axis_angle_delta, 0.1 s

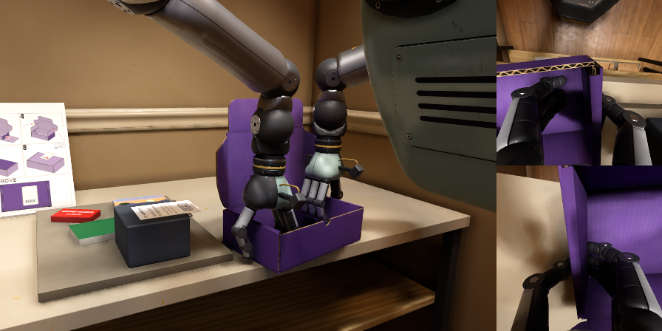R 595 -175 35, -1 1 -100, -28 96 1, 14, tips 0 -13 142, 23 19 146, 0 18 146, -23 18 146. L 494 31 22, -1 5 -100, -10 99 5, 43, tips 0 31 145, 23 -28 146, 0 -30 146, -23 -29 146. Base. Camera -108 340 321, 89 -41 -20, -41 -91 2

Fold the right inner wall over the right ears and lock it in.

right position: 0.2 -0.1 0.3; rotation: -0.60 -0.76 -0.25 0.2; gripper: 0.0; thumb: 0.0 1.7 -0.8; index: 0.0 -1.2 -0.4; middle: 0.0 -1.2 -0.4; ring: 0.0 -1.1 -0.3
left position: -0.5 0.5 -1.3; rotation: 0.77 0.64 -0.06 2.5; gripper: 4.1; thumb: 0.0 0.1 0.0; index: 0.0 -0.2 0.1; middle: 0.0 0.2 0.1; ring: 0.0 -0.3 0.2
base: 0.0 0.0 0.0
